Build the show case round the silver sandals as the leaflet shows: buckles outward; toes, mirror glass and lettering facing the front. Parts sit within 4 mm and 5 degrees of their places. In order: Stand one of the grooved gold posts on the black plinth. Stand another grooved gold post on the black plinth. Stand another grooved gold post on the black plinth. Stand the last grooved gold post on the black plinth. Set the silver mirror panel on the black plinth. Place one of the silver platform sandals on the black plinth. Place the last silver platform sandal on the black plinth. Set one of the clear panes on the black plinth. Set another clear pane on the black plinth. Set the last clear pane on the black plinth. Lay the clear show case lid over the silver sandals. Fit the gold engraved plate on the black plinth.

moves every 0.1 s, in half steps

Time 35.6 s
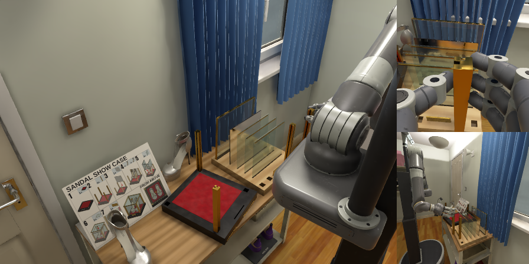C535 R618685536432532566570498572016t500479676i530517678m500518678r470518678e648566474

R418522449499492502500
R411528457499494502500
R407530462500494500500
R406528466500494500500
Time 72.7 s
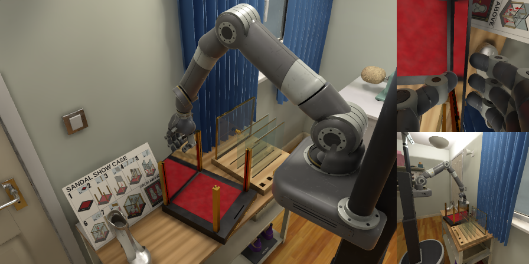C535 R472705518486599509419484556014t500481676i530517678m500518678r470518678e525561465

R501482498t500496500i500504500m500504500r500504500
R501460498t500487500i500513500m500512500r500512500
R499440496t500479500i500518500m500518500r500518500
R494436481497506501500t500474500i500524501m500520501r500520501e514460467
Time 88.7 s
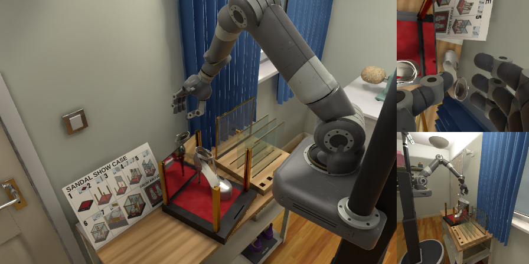C535 R478665526451587504428457554024t500475676i530523678m500522678r470522678e531544447

R472528511509468486500
R472532511509466486500
R476534515509466488500
R477536517509466488500
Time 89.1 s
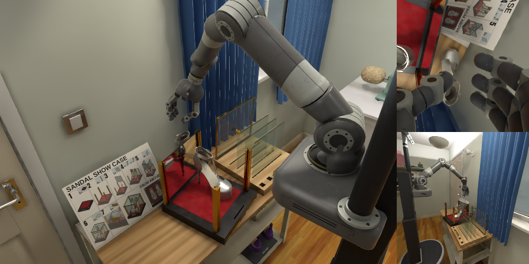C535 R472672528460592498412462530024t500475676i530523678m500522678r470522678e523553451

R479538518510468489500
R479540518510468489500
R479540522509466488500
R482540525509466488500
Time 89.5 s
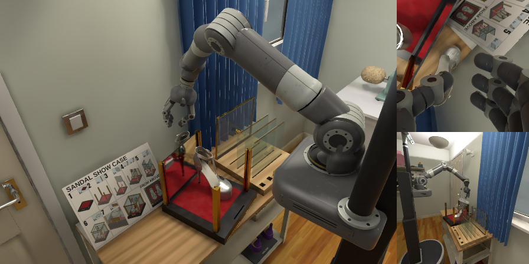C535 R467681533470595495405470503024t500475676i530523678m500522678r470522678e516564456

R483542528510466489500
R485542529510466489500
R488544532510466491500
R490544535510466491500
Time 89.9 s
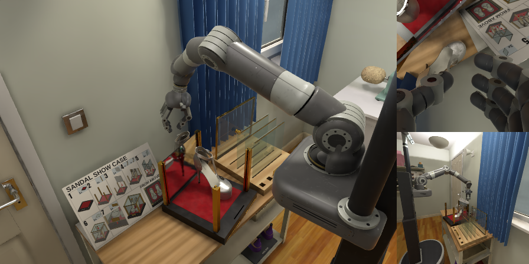C535 R464691539480598495405479475024t500475676i530523678m500522678r470522678e512577462

R493544538510466491500
R494544540510466491500
R495544543510466491500
R496544547509466493500
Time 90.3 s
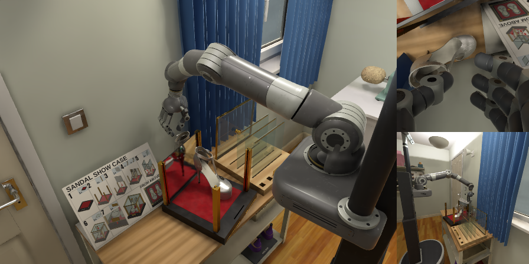C535 R463699547488599497413488452024t500475676i530523678m500522678r470522678e510591469

R499540544509468493500
R501534539508474495500
R499522525508482496500
R499512515504490499500
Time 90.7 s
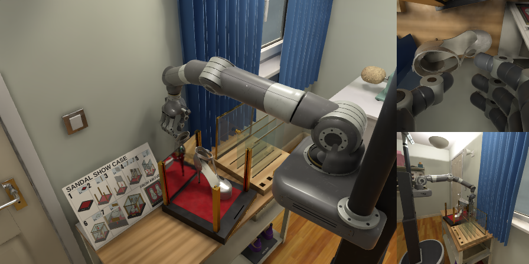C535 R463708556494600500426496433024t500475676i530523678m500522678r470522678e512603475

R498504506
hold
hold
hold
